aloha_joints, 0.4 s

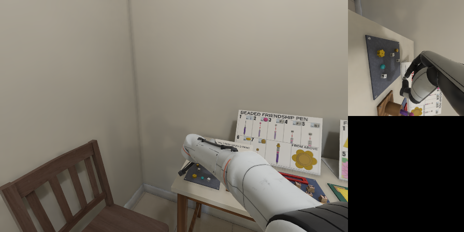R joints -16 5 106 -74 50 12, 675 -5 61, 15 -68 -72, 98 21 1, 0, tips 24 51 155, 26 80 157, 9 62 96, -14 58 85, -30 57 77. Torso joints 230. Base. Camera 34 164 540, 94 8 -32, 8 -100 0
[-0.275, 0.079, 1.848, -1.288, 0.872, 0.211, 0.00, 0.024, 0.051, 0.155, 0.026, 0.080, 0.157, 0.009, 0.062, 0.096, -0.014, 0.058, 0.085, -0.030, 0.057, 0.077, 0.230, 0.000, 0.000, 0.000]

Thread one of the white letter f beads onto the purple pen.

[-0.132, -0.111, 1.862, -0.746, 0.626, -0.442, 0.00, 0.025, 0.056, 0.152, 0.027, 0.076, 0.155, 0.009, 0.063, 0.091, -0.014, 0.059, 0.082, -0.031, 0.059, 0.073, 0.230, 0.000, 0.000, 0.000]
